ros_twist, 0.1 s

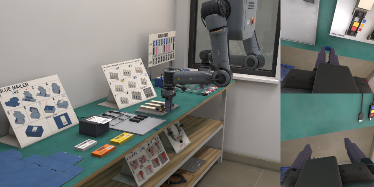R 250 -300 911, 0 0 -100, 0 -100 0, 94. L 292 191 861, 0 0 -100, 1 -100 0, 13. Base. Camera -551 2058 1476, 47 -85 -25, -87 -49 1

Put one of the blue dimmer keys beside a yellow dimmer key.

right_twist: {linear: {x: 0.000, y: 0.000, z: 0.000}, angular: {x: 0.00, y: 0.00, z: 0.00}}
right_gripper: {position: 0.094}
left_twist: {linear: {x: 0.092, y: -0.235, z: 0.000}, angular: {x: 0.00, y: 0.00, z: 0.00}}
left_gripper: {position: 0.009}
cmd_vel: {linear: {x: 0.000, y: 0.000}, angular: {z: 0.00}}
